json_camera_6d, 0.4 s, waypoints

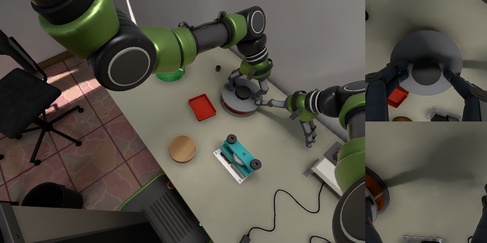R 336 7 618, -2 43 90, 71 64 -29, 126, tips 0 -104 126, 12 102 129, -12 101 129. L 218 -109 645, 0 46 89, 84 49 -25, 66, tips 0 42 145, 12 -41 147, -12 -41 147. Base. Camera 588, -1 -46 -89
{"right": {"position": [0.336, 0.007, 0.618], "rotation": [0.705, -0.634, 0.317, 0.709, 0.641, -0.294], "gripper": 0.126, "thumb": [0.000, -0.104, 0.126], "index": [0.012, 0.102, 0.129], "middle": [-0.012, 0.101, 0.129]}, "left": {"position": [0.218, -0.109, 0.645], "rotation": [0.549, -0.743, 0.382, 0.836, 0.491, -0.247], "gripper": 0.066, "thumb": [0.000, 0.042, 0.145], "index": [0.012, -0.041, 0.147], "middle": [-0.012, -0.041, 0.147]}, "base": [0.000, 0.000, 0.000]}

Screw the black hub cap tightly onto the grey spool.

{"right": {"position": [0.336, 0.013, 0.625], "rotation": [0.706, -0.631, 0.321, 0.708, 0.628, -0.322], "gripper": 0.126, "thumb": [0.000, -0.101, 0.128], "index": [0.012, 0.102, 0.129], "middle": [-0.012, 0.102, 0.129]}, "left": {"position": [0.218, -0.108, 0.645], "rotation": [-0.223, -0.868, 0.443, 0.975, -0.201, 0.098], "gripper": 0.066, "thumb": [0.000, 0.042, 0.146], "index": [0.012, -0.041, 0.147], "middle": [-0.012, -0.041, 0.147]}, "base": [0.000, 0.000, 0.000]}
